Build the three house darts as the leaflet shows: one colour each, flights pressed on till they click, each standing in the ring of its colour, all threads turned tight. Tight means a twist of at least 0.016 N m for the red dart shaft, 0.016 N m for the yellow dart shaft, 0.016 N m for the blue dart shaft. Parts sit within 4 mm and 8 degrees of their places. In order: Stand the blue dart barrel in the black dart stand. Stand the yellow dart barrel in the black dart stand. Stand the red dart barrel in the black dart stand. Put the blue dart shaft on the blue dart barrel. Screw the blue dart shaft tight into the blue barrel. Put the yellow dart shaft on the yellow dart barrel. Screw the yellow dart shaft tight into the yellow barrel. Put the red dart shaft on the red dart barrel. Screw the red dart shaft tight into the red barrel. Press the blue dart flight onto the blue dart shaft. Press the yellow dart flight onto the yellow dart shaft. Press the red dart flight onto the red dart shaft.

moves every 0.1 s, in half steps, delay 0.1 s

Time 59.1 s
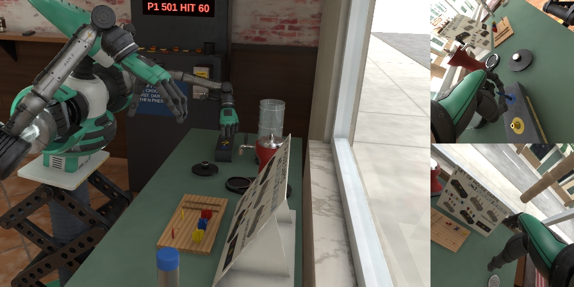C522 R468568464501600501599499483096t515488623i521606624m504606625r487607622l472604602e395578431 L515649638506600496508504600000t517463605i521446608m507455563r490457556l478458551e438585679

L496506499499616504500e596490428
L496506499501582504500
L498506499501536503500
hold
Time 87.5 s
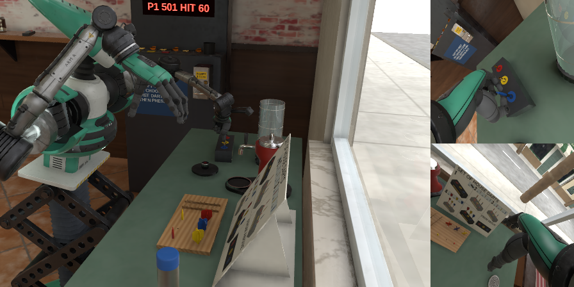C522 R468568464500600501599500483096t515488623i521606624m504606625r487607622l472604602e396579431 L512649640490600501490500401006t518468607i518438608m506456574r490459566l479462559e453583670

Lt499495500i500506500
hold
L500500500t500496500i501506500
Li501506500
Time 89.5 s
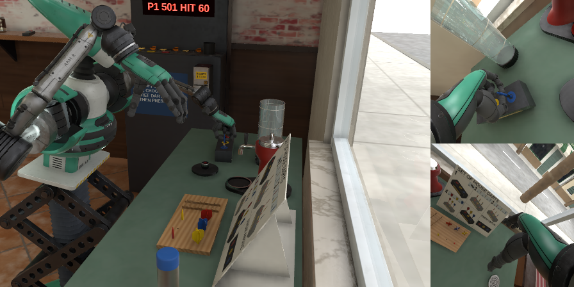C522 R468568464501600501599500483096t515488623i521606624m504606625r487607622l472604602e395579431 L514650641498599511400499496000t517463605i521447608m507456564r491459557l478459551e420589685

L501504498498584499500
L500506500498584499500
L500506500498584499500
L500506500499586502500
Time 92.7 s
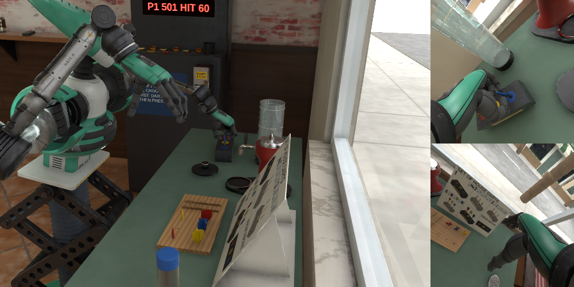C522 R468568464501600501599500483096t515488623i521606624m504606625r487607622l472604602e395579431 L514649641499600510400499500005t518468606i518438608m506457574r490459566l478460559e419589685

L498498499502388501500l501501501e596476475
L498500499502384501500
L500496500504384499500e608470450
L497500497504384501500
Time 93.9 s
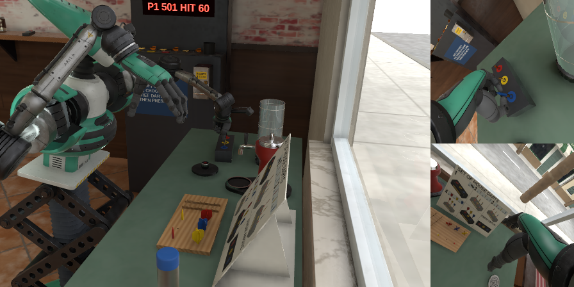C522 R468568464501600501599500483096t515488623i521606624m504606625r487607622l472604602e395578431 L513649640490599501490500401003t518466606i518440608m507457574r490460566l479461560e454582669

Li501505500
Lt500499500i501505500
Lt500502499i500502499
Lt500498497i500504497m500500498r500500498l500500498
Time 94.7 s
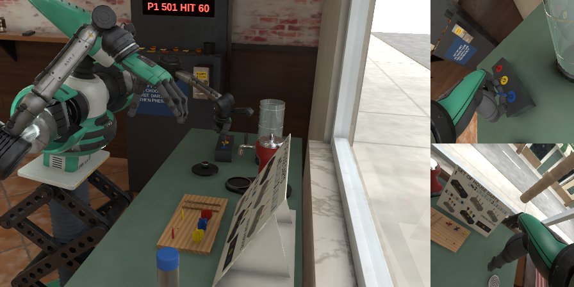C522 R468568464500600501599500483096t515488623i521606624m504606625r487607622l472604602e395578431 L513649640489599501490500401000t518463605i519446607m507457571r490460563l479461557e454582669

L502502501498548499500m500500497
L501502503497592501500i499509495m500500497r500500497l500500498
L501504503500612500500t502491496m500500497l500500498
L502504501500616500500m500500497r500499497l500500498
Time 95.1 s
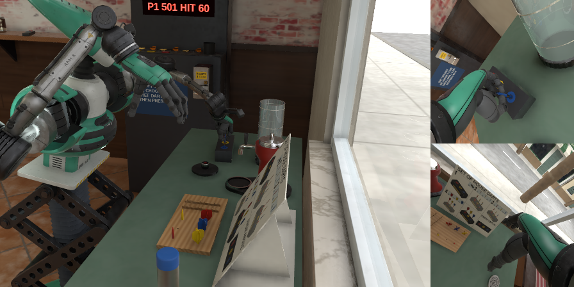C522 R468568463500600501599500483096t515488623i521606624m504606625r487607622l472604602e395578431 L513650641491599505447500415000t517463605i519446608m507457567r490460560l479460554e447583674

L500502500498618499500
L502504501498616499500m500500497r500499498l500499498
L500504500498608499500
L500504500498600499500e436518511
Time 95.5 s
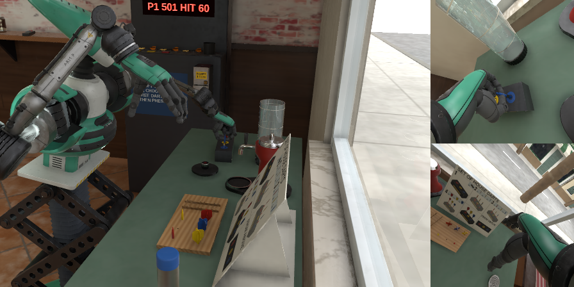C522 R468568464501600501599500483096t515488623i521606624m504606625r487607622l472604602e395578431 L514650641497599511401499485000t517463605i519446608m507456564r490459557l479460552e426588684

L502504501498592499500m500498499r499499499l500499499
L502504501498586499500
L502504501498584499500
L500504500498584499500
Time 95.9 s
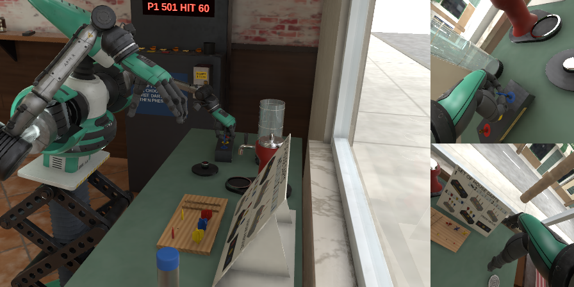C522 R468568463501600501599500483096t515488623i521606624m504606625r487607622l472604602e395579431 L515650640505599509414499550000t517463605i519446608m507455563r490458556l478459551e418590685

L501504498500586500500
L501504498499588502500
L501504498499596502500
L501506498497606501500e588476474
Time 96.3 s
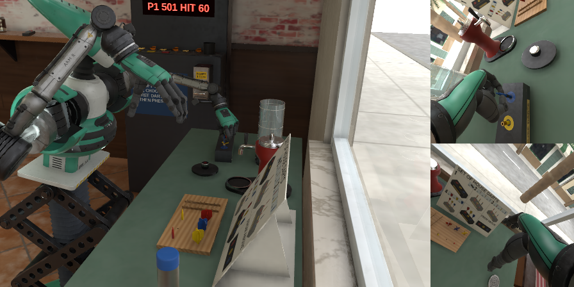C522 R468568463501600501599500483096t515488623i521606624m504606625r487607622l472604602e395579431 L515650640509599505462499592000t517463605i519446608m507455563r490458556l478458551e424588684

L501506498497614501500
L501504498499616502500
L497506497499618504500e603486439
L499506497499612502500
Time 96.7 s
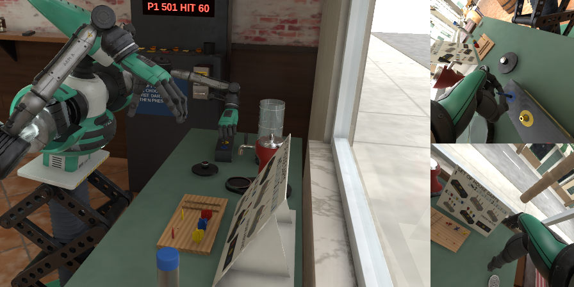C522 R468568464501600501599500483096t515488623i521606624m504606625r487607622l472604602e395578431 L515649638510599495543500590000t518463605i519446608m507455563r490458556l478458551e443584676

L500504500499574502500
hold
L499504502502506501500
hold
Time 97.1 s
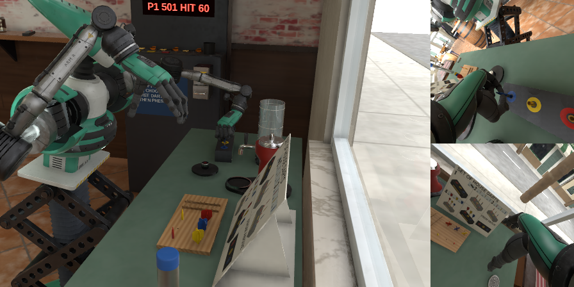C522 R468568463500600501599500483096t515488623i521606624m504606625r487607622l472604602e395579431 L515649638506599491577501564000t519463605i519446608m507455563r490458556l478458551e455583668

Lt500492497r500499499
L502502501t500496499i501504498r500499500
L500496500t500501500i500501500r500501500
L501496503500470500500i500499500r500501500
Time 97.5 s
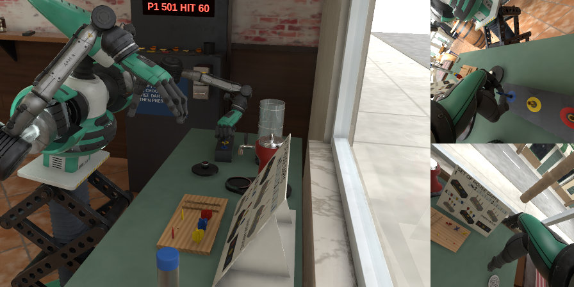C522 R468568463501600501599500483096t515488623i521606624m504606625r487607622l472604602e395579431 L515649638506599492578500563000t519463605i519446608m507455563r490457556l478458551e455583668

L501498503501422498500t500502500i500498500e444500544
L501498504501394498500t500502500i500497499
L501496504501386498500t500503500i499497499
L501498504501382498500t500503500i499495500m500501502r500500502l500501501
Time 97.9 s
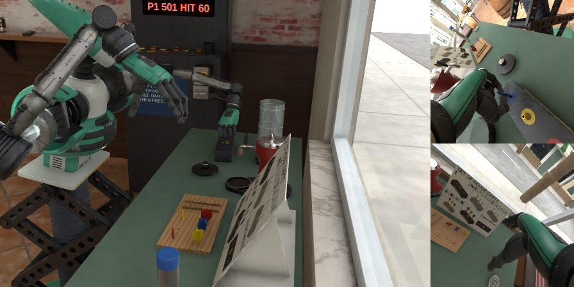C522 R469568464500600501599500483096t515488623i521606624m504606625r487607622l472604602e395579431 L516649639509600497540499592001t519465606i519444608m507455563r490459556l478458551e445583675

L499498504499382497500t499501500m500501505r500501504l500501503
L499498502499392497500t499500501m500501506r500499505l500501503
L499496502499404497500t499500501i500499500m500500506r500501506l501501506
L499496502499410497500i500499500m499500506l501500504
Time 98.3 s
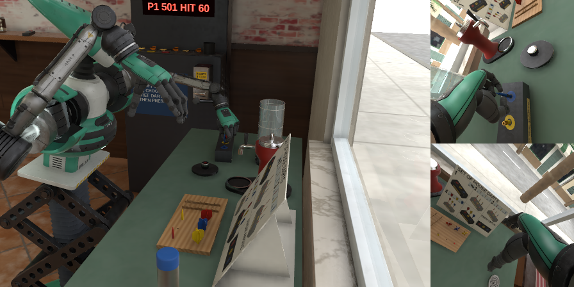C522 R468568464500600501599500483096t515488623i521606624m504606625r487607622l472604602e395579431 L515649640508600506450499586005t518468606i518439608m507456568r490459560l478460554e425588684

L497498501501414498500m499501505r500502503l500500503
L497498501501416496500r500500502l500500502e477510500
L497498501501416496500m500500502r500500502
L500498500501414498500
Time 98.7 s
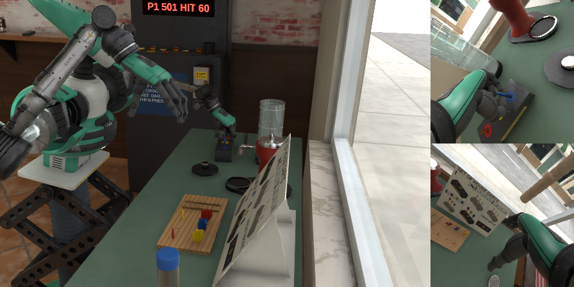C522 R468568464500600501599500483096t515488623i521606624m504606625r487607622l472604602e395579431 L515649641503599510408499539005t518468606i518438608m506457573r490460565l478460558e417590685

L498500499500410500500
L497500501503400499500l501501501
L498498499503390499500e589476477
L499498497502386501500
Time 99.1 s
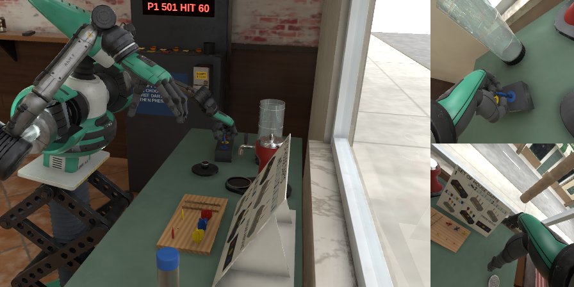C522 R468568464501600501599500483096t515488623i521606624m504606625r487607622l472604602e396579431 L514650641496600509405499469006t518468607i518438608m506456574r490460566l479461559e424589684

L498498499502384501500e611466451
L496500499504384501500
L499496497504384501500
L498498495503414503500
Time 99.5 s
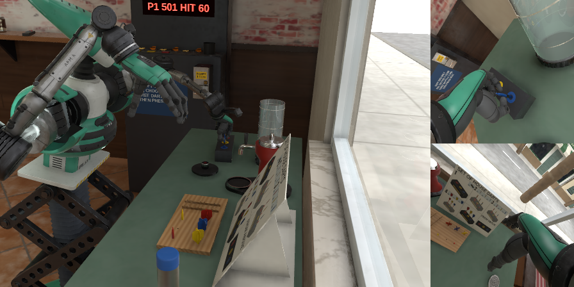C522 R468568464500600501599500483096t515488623i521606624m504606625r487607622l472604602e395579431 L513649640491600503462499408006t518468607i518438608m506456574r490460566l479461559e445583675

L497498497503460503500
hold
hold
Li500501500
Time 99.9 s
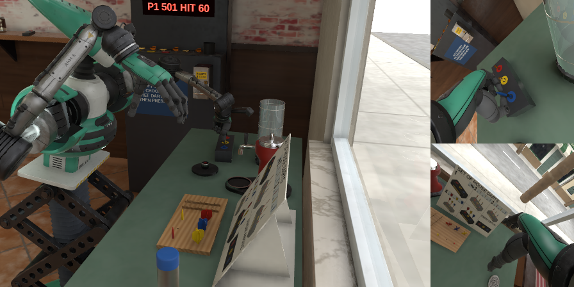C522 R468568464501600501599500483096t515488623i521606624m504606625r487607622l472604602e395579431 L512649640490599501490500401006t518468607i518438608m506456574r490460566l479461559e453582669

Lt500495500i501505500
hold
Li500505500
Li500505500
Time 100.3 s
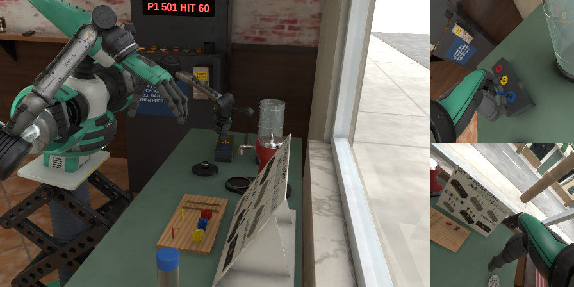C522 R468568464500600501599500483096t515488623i521606624m504606625r487607622l472604602e395579431 L513649640489599501489500401000t518464607i519442608m506456574r490460566l479461559e454582669

Li500505500
Lt500500498i501503498
Lt501492494i502509493m500500497r500499498l500499498
Lt502485490i503514490r500500497l500500497
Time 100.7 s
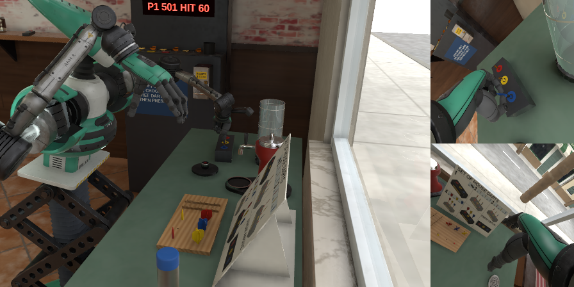C522 R468568464500600501599500483096t515488623i521606624m504606625r487607622l472604602e395579431 L513649640489599501489500401000t517464606i519445608m506456574r490460566l479461559e454582669

L500502500t502484490i503514490m500500497
L502506501t502483490i503516490m500500497r500500497l501500498
L502508501498526499500t502484491m500500497r500500497l501499498e488498509
L502506501498566499500i503516490m500500497l501499498e459498530
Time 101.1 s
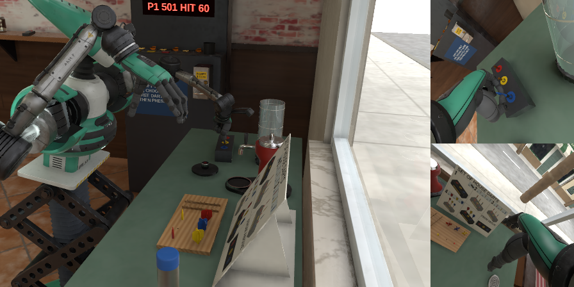C522 R468568464501600501599500483096t515488623i521606624m504606625r487607622l472604602e395579431 L513649640490599501489500401000t518463605i519445607m506456570r490460563l479461557e454582669

L499508502499592502500m500500497r500500497l500500498
L499508502499600502500
L500508500498602499500m500500497r500499497l500500498
L502508501498602499500
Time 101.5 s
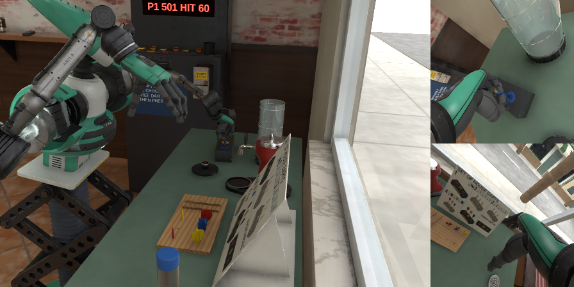C522 R468568464501600501599500483096t515488623i521606624m504606625r487607622l472604602e395578431 L513649641492599507428500430000t519462605i519445607m506456566r490460559l479460554e442584677

L500508500500602500500m500500497r500499498l500499498
L500508500499602502500
L500508500499598502500e431522513
L498508499498594499500m500499499r499499499l500499499e450520508
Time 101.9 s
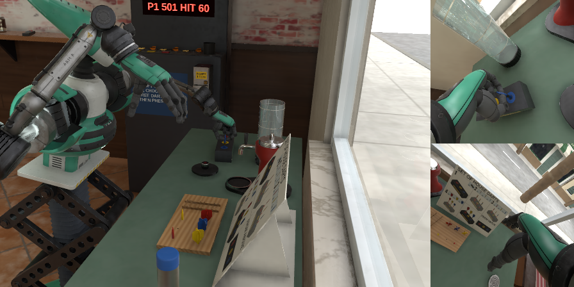C522 R468568464501600501599500483096t515488623i521606624m504606625r487607622l472604602e395578431 L514650641499599511400499498000t519462605i519445607m506456563r490459557l478459552e424588684

L498508499498590499500
L498508499497586501500
L498508499497580501500i504517489r500498499
L500508500498552499500
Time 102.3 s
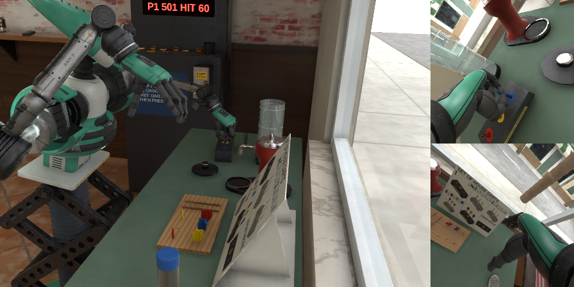C522 R468568464501600501599500483096t515488623i521606624m504606625r487607622l472604602e395579431 L515649640506599509420500560000t519462605i519445607m506455563r490458556l478458551e418590685

L500508500500522500500
hold
L497508501
hold
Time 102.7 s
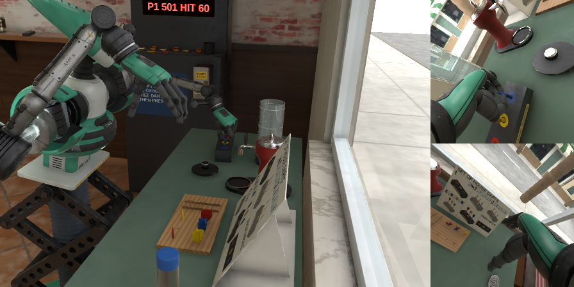C522 R468568463501600501599500483096t515488623i521606624m504606625r487607622l472604602e395579431 L515649640508599507431500572000t519462605i519445608m506455563r490457556l478458551e419590685

Lt500486492i503515490
L497506501t500493497i502507496
L497504501t500501500i500501500
L497502501i499499500
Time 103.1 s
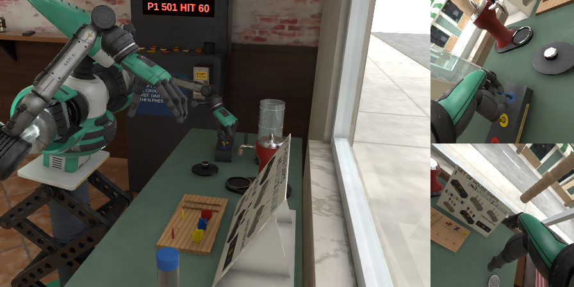C522 R468568463501600501599500483096t515488623i521606624m504606625r487607622l472604602e395579431 L515649640508599507431500572000t519462605i520445608m506455563r490457556l478458551e419590685

L497500501t500502500i499498500
L499486502t500502501i499497500
L500468500t500504500i499496500
L499454491500498500500t500504501i500496500m500500501r500501501l500500501
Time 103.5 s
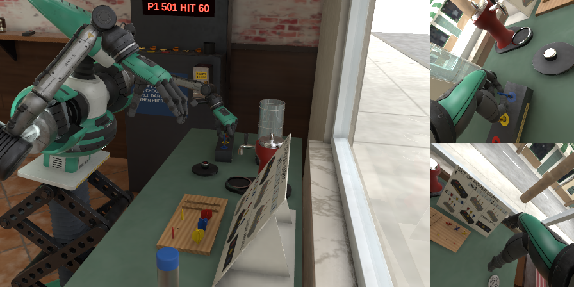C522 R468568464500600501599500483096t515488623i521606624m504606625r487607622l472604602e395579431 L515647640508599507431500572001t519465606i518443608m506455563r490457556l478458551e419590685

L496448482t499502500i499496500m500501505r500502504l500501504
L486456450500494500500i500498500m500501506l500501503
L478470413500490500500t499500500m500500506r500502506l501502505
L471484392500488500500m500500506r500500504l500500503
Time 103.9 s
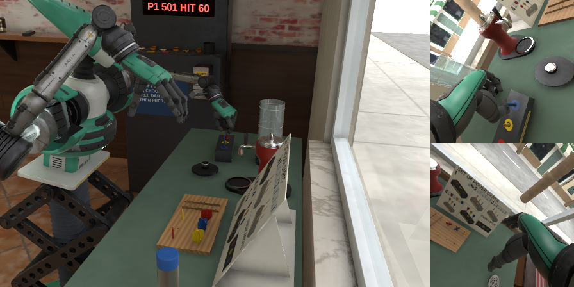C522 R468568464501600501599500483096t515488623i521606624m504606625r487607622l472604602e395579431 L513638632508599507428500569005t518468606i518438608m506456568r490459559l478459554e419589685

L469494385500488500500m500500505r500500504l500500503
L470500383499488502500m500500502r500500502l500500502
L468502382499488502500m500500502r500500502e571476479
L468504382498488499500r500500502e580466472
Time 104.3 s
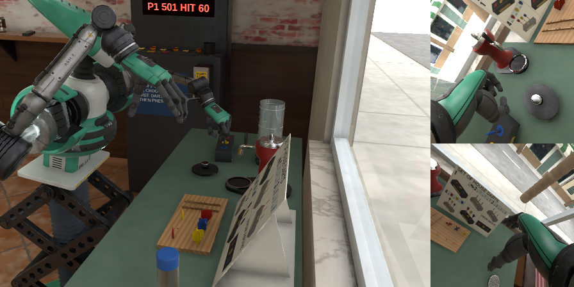C522 R468568464500600501599500483096t515488623i521606624m504606625r487607622l472604602e395579431 L506637607506599509422499563005t518468606i518438608m506456573r490459564l478460558e428587683

L468504382498488499500l501500501
L470508383498486499500r500501501
L470510383498486499500
L467514384499488502500l500501501e603472410
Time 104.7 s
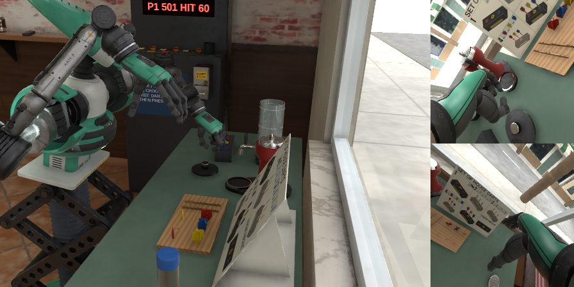C522 R468568464501600501599500483096t515488623i521606624m504606625r487607622l472604602e395578431 L500638582506599509416500555005t518468606i518438608m506456574r490460566l479460559e447579674

L467514384499488502500e598474395
L470514383498486499500e588482379
L470516383498486499500e576494372
L469518385500488500500e561502367
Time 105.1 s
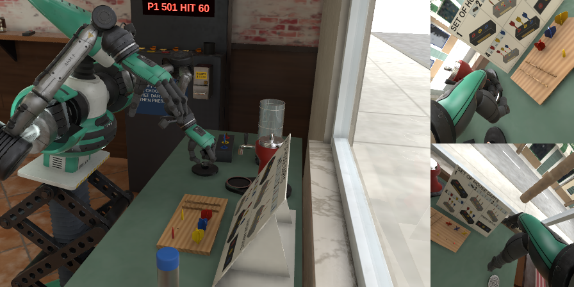C522 R468568464500600501599500483096t515488623i521606624m504606625r487607622l472604602e395579431 L493641556505599509411500546005t518468606i518438608m506456574r490460566l478461560e468574650

L468520384500488500500e547512364
L468522384498488499500e532518365
L469528387498488499500e517522366
L473532397498490499500e504524382
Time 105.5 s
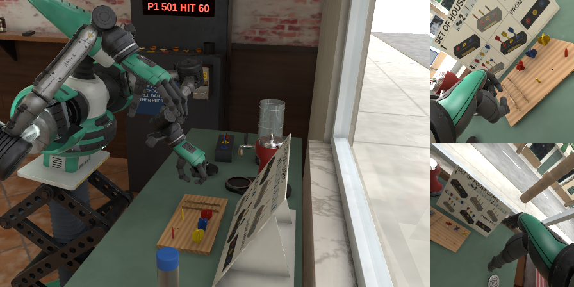C522 R468568464500600501599500483096t515488623i521606624m504606625r487607622l472604602e395579431 L486646531504599510407500538005t518468606i518438608m506456574r490460566l478461560e479576620

L474536412500492500500e494530398
L482538443500494500500e493528431
L491536471
L498524493
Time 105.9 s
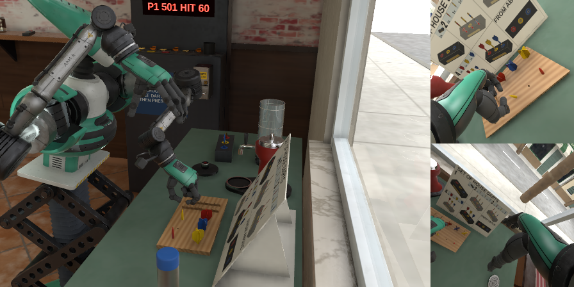C522 R468568463500600501599500483096t515488623i521606624m504606625r487607622l472604602e395578431 L482654514503599511405499532005t518468606i518438608m506456574r490460566l478461560e478582598

L500510500
hold
hold
L497506501
